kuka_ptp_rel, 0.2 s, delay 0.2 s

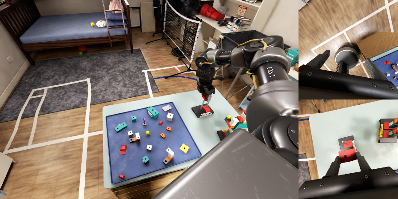R joints 91 65 -123 72 -67 -7 26, 433 -687 167, -9 -32 -94, -96 28 0, 48. L joints 117 48 -126 133 -67 3 -162, 399 320 299, 0 -1 -100, 48 -88 1, 110. Torso joints 801. Base. Camera 117 -45 778, 58 -39 -72, -56 -83 0

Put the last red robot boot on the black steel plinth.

R: PTP_REL {A1 -2.23, A2 -0.69, A3 0.04, A4 -1.22, A5 2.00, A6 0.26, A7 -0.02}
R: GRIP(38.3)
L: PTP_REL {A1 -0.02, A2 -0.09, A3 0.02, A4 -0.05, A5 0.00, A6 0.03, A7 0.04}
